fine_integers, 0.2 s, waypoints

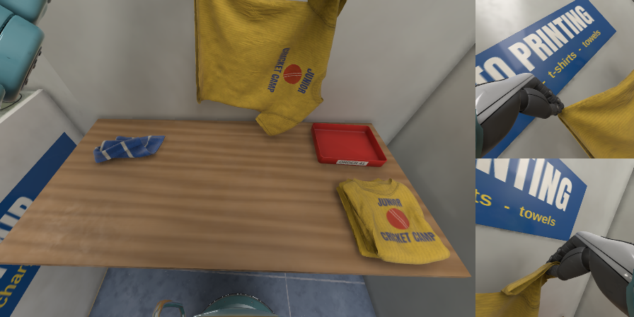R 699 -246 521, 67 4 -74, 59 -64 50, 0, tips 15 39 125, 22 49 125, 4 45 125. L 755 94 549, 52 -30 -80, -69 40 -60, 0, tips 14 -47 123, 22 -48 125, 4 -46 124. Base. Head 0 50. Camera 137 0 581, 64 0 -77, 0 -100 0
69891,-24594,52078,24390,11633,9634,0,1466,3883,12484,2160,4911,12526,410,4534,12470,75477,9372,54948,-13620,23465,-7849,0,1382,-4653,12344,2183,-4848,12510,435,-4566,12401,0,0,0,1,8732

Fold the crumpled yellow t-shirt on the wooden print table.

69590,-24468,51674,24009,13187,9679,0,2018,7553,10447,1799,2378,11120,583,3506,11824,74946,9543,52942,-13627,23576,-7760,0,1998,-7836,10558,1777,-2480,11207,510,-3683,11860,0,1,0,1,8730
